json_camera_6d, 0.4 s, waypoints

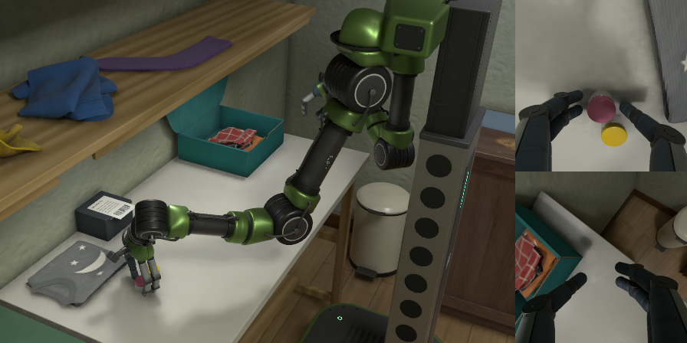R 195 -207 2221, -35 67 65, 91 9 40, 40, tips 0 -29 145, 12 28 147, -12 28 147. L -289 274 1559, -3 87 49, -63 -40 67, 51, tips 0 35 145, 12 -34 147, -12 -34 147. Base. Camera 1040, 3 -87 -49
{"right": {"position": [0.195, -0.207, 2.221], "rotation": [-0.207, -0.738, 0.642, 0.913, 0.091, 0.399], "gripper": 0.040, "thumb": [0.000, -0.029, 0.145], "index": [0.012, 0.028, 0.147], "middle": [-0.012, 0.028, 0.147]}, "left": {"position": [-0.289, 0.274, 1.559], "rotation": [-0.780, 0.290, -0.555, -0.625, -0.398, 0.671], "gripper": 0.051, "thumb": [0.000, 0.035, 0.145], "index": [0.012, -0.034, 0.147], "middle": [-0.012, -0.034, 0.147]}, "base": [0.000, 0.000, 0.000]}

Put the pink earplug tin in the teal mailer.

{"right": {"position": [0.195, -0.207, 2.221], "rotation": [-0.211, -0.742, 0.636, 0.909, 0.091, 0.407], "gripper": 0.040, "thumb": [0.000, -0.028, 0.145], "index": [0.012, 0.027, 0.147], "middle": [-0.012, 0.027, 0.147]}, "left": {"position": [-0.288, 0.275, 1.559], "rotation": [-0.781, 0.288, -0.554, -0.623, -0.401, 0.671], "gripper": 0.042, "thumb": [0.000, 0.030, 0.145], "index": [0.012, -0.029, 0.147], "middle": [-0.012, -0.029, 0.147]}, "base": [-0.001, 0.000, 0.000]}
